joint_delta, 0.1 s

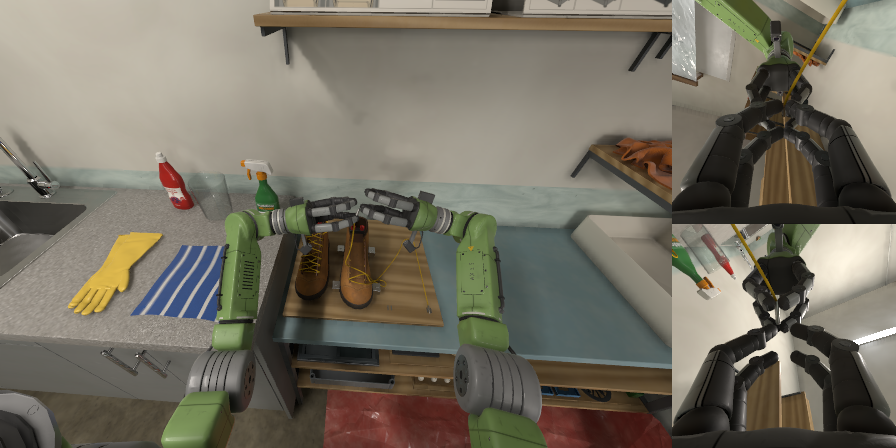R joints 11 3 71 32 141 -113 -101, 576 -35 386, 8 97 22, -91 -2 41, 14, tips 18 -15 146, 18 15 146, -18 15 147, -18 -15 146. L joints 6 7 44 66 129 -102 -100, 571 4 363, 12 -98 16, 93 5 -37, 1, tips 18 8 146, 18 -9 146, -18 -6 147, -18 5 147. Torso joints 674. Base. Camera 116 14 728, 74 4 -67, 6 -100 1

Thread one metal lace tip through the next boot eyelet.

R530519480498520436499501t500500500i500501500m500499500r500501500 L508515496498459450482499t500492496i500512495m500514493r500485493 B500500500
